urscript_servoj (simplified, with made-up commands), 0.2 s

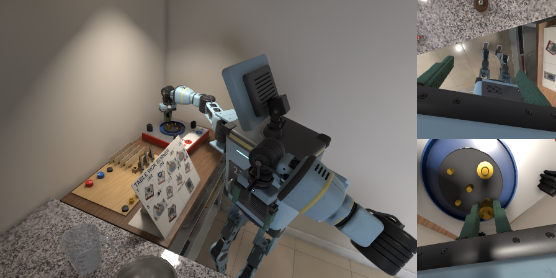R joints 105 120 -95 53 -91 88 -145, -35 -850 1015, 0 0 -100, 98 -22 0, 24. L joints 134 41 -84 112 125 -105 78, 326 166 1287, 0 0 -100, 0 -100 0, 110. Torso joints 506. Base. Camera 762 402 1825, -59 -60 -54, -76 65 10
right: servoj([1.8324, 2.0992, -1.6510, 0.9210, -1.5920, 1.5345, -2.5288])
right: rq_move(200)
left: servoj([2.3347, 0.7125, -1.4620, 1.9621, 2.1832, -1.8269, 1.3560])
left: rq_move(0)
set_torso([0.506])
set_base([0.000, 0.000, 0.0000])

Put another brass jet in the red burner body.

right: servoj([1.8417, 2.0938, -1.6698, 0.9102, -1.5891, 1.5237, -2.5333])
right: rq_move(218)
set_base([0.000, 0.000, 0.0002])
